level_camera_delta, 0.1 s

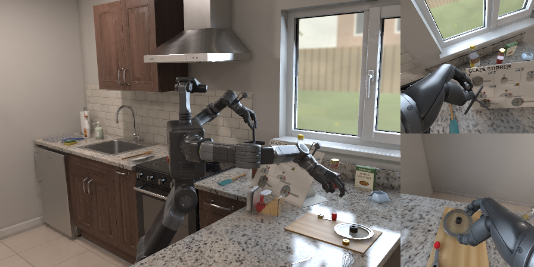R 557 565 1526, 40 90 16, 53 -8 -84, 60, tips 15 9 124, 23 85 126, 6 84 125, -10 40 66, -21 39 60. L 294 382 2118, 30 91 -30, -70 0 -72, 7, tips 15 -34 124, 23 -55 126, 6 -56 125, -10 -43 56, -22 -42 51. Base. Camera 744, 0 19 98, 100 3 0

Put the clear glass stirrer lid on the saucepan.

R537537476504512502501t500500500i500500500m500499500l500500500 L500500500500500500493t501492498i499505499m499504499r500500500l500500500 B500500500
